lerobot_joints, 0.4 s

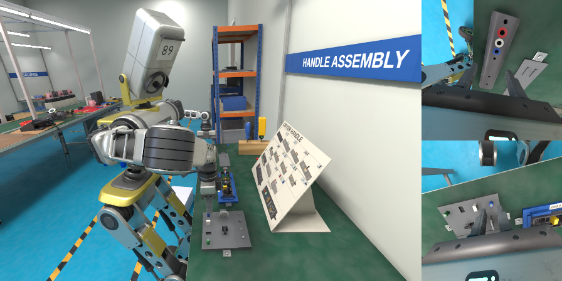R joints 105 30 -121 129 -95 64 -98, 299 -98 52, 0 0 -100, -25 97 0, 24. L joints 103 137 -115 134 86 -82 -78, 151 411 43, 5 -23 -97, 97 23 0, 62. Torso joints 335. Base. Camera 466 -655 524, -25 90 -35, 97 25 -4
{"right_j1.pos": 105.0, "right_j2.pos": 30.3, "right_j3.pos": -120.6, "right_j4.pos": 129.4, "right_j5.pos": -94.6, "right_j6.pos": 64.0, "right_j7.pos": -97.6, "right_grip.pos": 22, "left_j1.pos": 102.6, "left_j2.pos": 136.5, "left_j3.pos": -114.6, "left_j4.pos": 133.8, "left_j5.pos": 86.1, "left_j6.pos": -82.2, "left_j7.pos": -78.4, "left_grip.pos": 56, "t1.pos": 335.1, "forward.pos": 0.0, "left.pos": 0.0, "turn_left.pos": 0.0}

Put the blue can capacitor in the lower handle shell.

{"right_j1.pos": 104.2, "right_j2.pos": 30.0, "right_j3.pos": -121.2, "right_j4.pos": 129.1, "right_j5.pos": -95.6, "right_j6.pos": 63.9, "right_j7.pos": -97.2, "right_grip.pos": 22, "left_j1.pos": 102.6, "left_j2.pos": 136.5, "left_j3.pos": -114.6, "left_j4.pos": 133.8, "left_j5.pos": 86.1, "left_j6.pos": -82.2, "left_j7.pos": -78.3, "left_grip.pos": 56, "t1.pos": 335.1, "forward.pos": 0.0, "left.pos": 0.0, "turn_left.pos": 0.0}
